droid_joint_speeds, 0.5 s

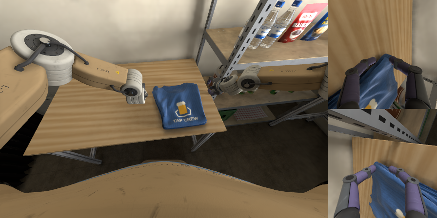R joints 88 36 -123 86 -25 -30 -60, 583 -289 130, 67 3 -74, -72 -20 -66, 29, tips 0 -24 146, 0 23 146. L joints 92 2 -126 88 -55 -41 -6, 524 123 134, 68 6 -73, 74 -8 67, 30, tips 0 24 146, 0 -23 146. Torso joints 589. Base. Head 0 57. Camera 88 -2 645, 54 0 -84, 0 -100 0

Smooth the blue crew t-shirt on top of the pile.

[-0.32, -0.19, -0.07, -0.45, 0.60, -0.04, -0.34, 0.91, 0.000, 0.016, -0.001, 0.000, -0.014, 0.000, -0.32, 0.01, -0.07, -0.38, 0.55, -0.32, -0.69, 0.90, 0.000, -0.017, 0.000, 0.000, 0.014, 0.000, 0.001, 0.000, 0.000, 0.000, 0.00, 0.00]
